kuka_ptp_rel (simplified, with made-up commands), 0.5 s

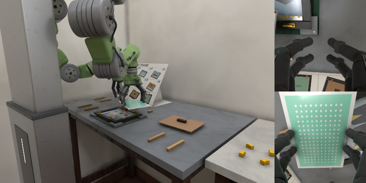R joints -28 -44 70 79 131 131 7, 342 -61 931, 1 -1 -100, -89 46 -1, 94, tips 18 -55 147, 18 54 147, -18 54 147, -18 -57 146. L joints -16 -18 39 93 118 150 36, 403 105 930, 0 0 -100, 14 99 0, 26, tips 18 21 147, 18 -21 147, -18 -20 146, -18 21 146. Torso joints 810. Base. Camera -343 -696 1167, 74 65 -19, 66 -75 -2

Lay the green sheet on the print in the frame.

R: PTP_REL {A1 -15.68, A2 -3.94, A3 -2.96, A4 3.82, A5 3.34, A6 -4.91, A7 2.21}
R: GRIP(79.0)
L: PTP_REL {A1 0.01, A2 0.45, A3 -0.84, A4 0.52, A5 -0.28, A6 0.33, A7 -0.28}
L: GRIP(25.8)
